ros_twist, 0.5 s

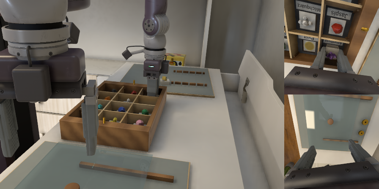R 341 -480 172, 0 0 -100, 96 27 0, 94. L 388 43 47, 0 0 -100, 1 100 0, 35. Base. Camera 519 -747 361, -19 91 -37, 98 22 2

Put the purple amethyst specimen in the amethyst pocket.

right_twist: {linear: {x: 0.000, y: 0.000, z: 0.000}, angular: {x: 0.00, y: 0.00, z: 0.00}}
right_gripper: {position: 0.094}
left_twist: {linear: {x: 0.000, y: 0.001, z: -0.015}, angular: {x: 0.00, y: 0.00, z: 0.00}}
left_gripper: {position: 0.025}
cmd_vel: {linear: {x: 0.000, y: 0.000}, angular: {z: 0.000}}
